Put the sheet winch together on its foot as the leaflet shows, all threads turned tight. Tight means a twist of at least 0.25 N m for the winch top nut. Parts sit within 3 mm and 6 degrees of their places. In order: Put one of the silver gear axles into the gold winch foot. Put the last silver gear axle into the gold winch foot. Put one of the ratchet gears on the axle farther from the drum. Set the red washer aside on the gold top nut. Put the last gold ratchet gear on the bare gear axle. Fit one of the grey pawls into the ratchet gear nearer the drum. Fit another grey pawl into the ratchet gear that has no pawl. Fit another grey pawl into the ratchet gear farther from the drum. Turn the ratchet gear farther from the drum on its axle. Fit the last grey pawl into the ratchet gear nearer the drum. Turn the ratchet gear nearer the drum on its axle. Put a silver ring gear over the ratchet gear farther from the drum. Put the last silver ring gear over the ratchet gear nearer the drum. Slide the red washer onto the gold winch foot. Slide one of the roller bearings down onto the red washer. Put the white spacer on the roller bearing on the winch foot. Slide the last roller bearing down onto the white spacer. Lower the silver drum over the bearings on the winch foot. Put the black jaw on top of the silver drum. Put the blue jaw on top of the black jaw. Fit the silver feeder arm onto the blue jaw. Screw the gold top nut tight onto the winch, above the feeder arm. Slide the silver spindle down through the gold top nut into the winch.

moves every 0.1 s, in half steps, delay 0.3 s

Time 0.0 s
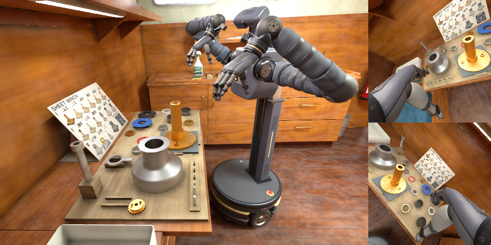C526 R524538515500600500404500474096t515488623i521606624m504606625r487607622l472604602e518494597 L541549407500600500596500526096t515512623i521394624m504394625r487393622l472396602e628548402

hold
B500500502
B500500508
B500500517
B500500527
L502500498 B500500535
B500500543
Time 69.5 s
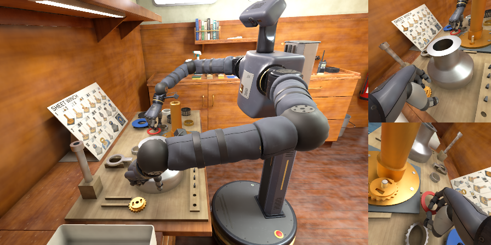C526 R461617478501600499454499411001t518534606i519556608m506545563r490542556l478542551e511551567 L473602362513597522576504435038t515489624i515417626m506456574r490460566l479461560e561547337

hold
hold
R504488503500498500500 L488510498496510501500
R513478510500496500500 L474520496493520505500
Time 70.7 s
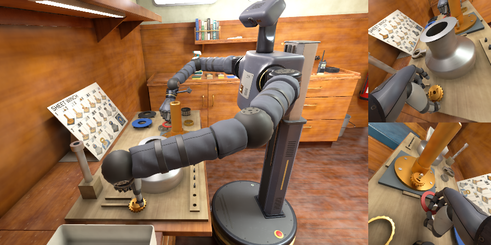C526 R484615497499600499466499406001t518534606i519556608m506545563r490542556l478542551e528549589 L459613359509600505543501410045t515495624i515412625m506456574r490460566l479461560e538553350

R568508550500488498500
R546506533500488498500
R522514515
R505518505
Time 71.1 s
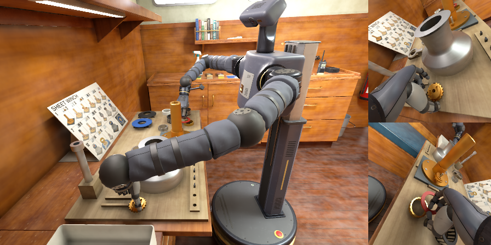C526 R502616510499600499475499403001t518534606i519556608m506545563r490542556l478542551e545549601 L459614359508600503539500408045t515495624i515412625m506456574r490460566l479461560e536553352

hold
R500504500
hold
hold
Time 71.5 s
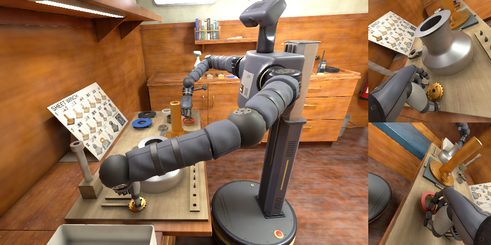C526 R505619512500600500478500402001t518534606i519556608m506545563r490542556l478542551e547550602 L459615359508600503539500408045t515495624i515412625m506456574r490460566l479461560e536553351

hold
Rt501504498i500494496r500501500
hold
hold
R502502500 L498508500t500494500i500506500
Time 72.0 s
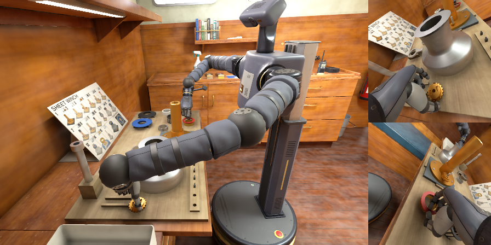C526 R505619512500600500478500402001t518534606i519556608m506545563r490542556l478542551e547550602 L459615359508600503539500408045t515495624i515412625m506456574r490460566l479461560e536553351

R502506500498500498500 L496516501500498502500
R500508500 L498520502i500506500
R500506500 L500516500t500496500i500506500
L498512500500500500500t500496500i500505500
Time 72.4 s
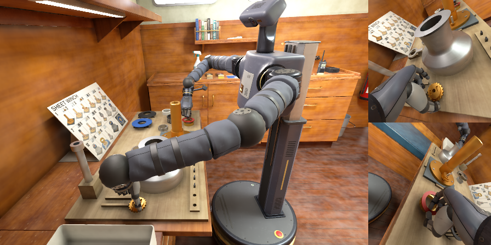C526 R506619512500600500478500402001t518534607i519555608m506545563r490543556l478542551e547550602 L459616359508600503540500408041t515492624i515415625m506456574r490460566l479461560e536554352

L500508500i500505500
R500500500 L500506500t500496500i500505500
Lt500496500i500505500
L500500500t500501500i500505500
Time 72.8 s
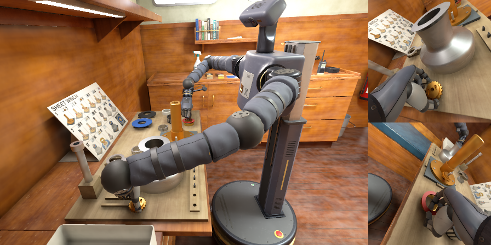C526 R506620512501600499478499402001t518534607i519555608m506545563r490543556l478542551e547550602 L459619359507600503540500408032t515487624i515421625m506456574r490460566l479461560e535556352

Lt500496500i500503500l500500499
Lt501493499i501506499m500500497r500500498l500500498
Lr500500497l501500497
Lt500492499i501507499m500500497
Lt500493499i500507499m501500497r500500497l501499498
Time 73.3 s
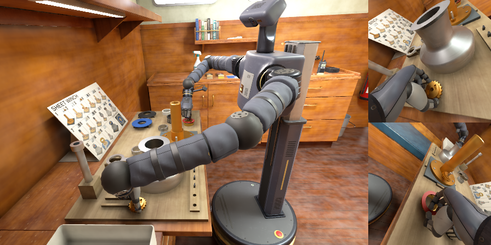C526 R506620512501600499478499402001t518534607i519555608m506545563r490543556l478542551e547550602 L459619359507600503540500408029t515485624i515425625m506457574r490460566l479461559e535556352

Lt500492499i500508499m501500497r500500497l500499498
Lt500490499i500509499m500500497l500500498
Rt501504498i501496498 L500500500t500489499i501509499m500500497r500500497l500500498
Rt500501499i500499499 L498480502498496498500t501487498i502511498m500500497l500499498
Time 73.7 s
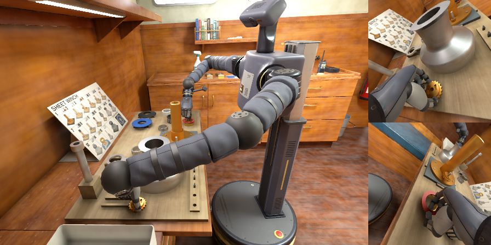C526 R506620512501600499478499402001t518534607i519555608m506545563r490543556l478542551e547550602 L459619359507600503540500408025t515482624i515428625m506457570r490460562l479461556e535556352

R498498500t500499500i500501500 L491456509498492498500t501486498i502512498m500500497r500499497l500499498
R500496500t500497500i500502500 L473428535499486496500
R502494502t500496501i500504500 L455412564497482494500i501513497m500499498r500499498l500499498
R497482504t500493501i499509500m500499504r500498503l500499503 L445422591495480493500e468454526
